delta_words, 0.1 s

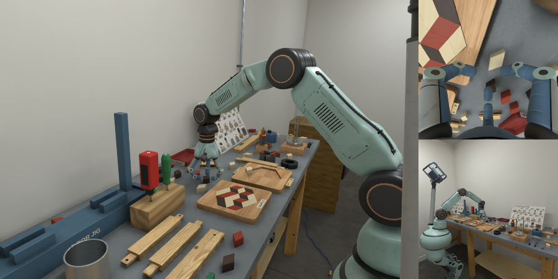R 0 436 938, 1 100 1, -81 1 58, 45, tips 0 -30 132, 27 15 133, -27 15 133. Base. Camera 487, 1 29 96, 100 -2 0

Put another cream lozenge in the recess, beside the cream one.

R left 13 down 10 near 10 cw 5 open 1t500499501i500500500m499500500
